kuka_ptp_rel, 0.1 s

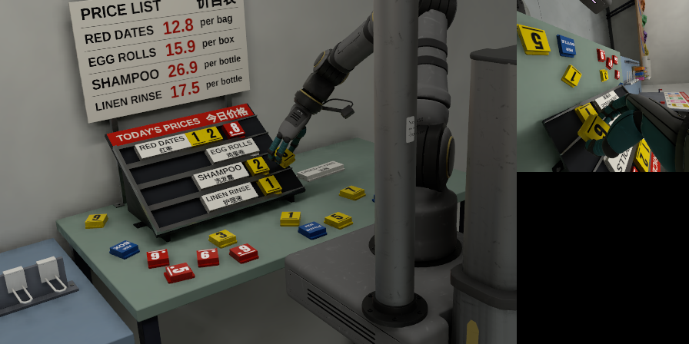R joints 57 33 46 101 19 52 -145, 503 -43 115, 49 0 -87, -26 95 -15, 35, tips 13 15 104, 18 62 105, 4 63 105. Torso joints 512. Base. Camera -639 706 574, 81 -48 -34, -53 -84 -7

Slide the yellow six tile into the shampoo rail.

PTP_REL {A1 0.86, A2 1.82, A3 0.39, A4 -0.36, A5 1.70, A6 -1.81, A7 -0.92}
GRIP(20.7)
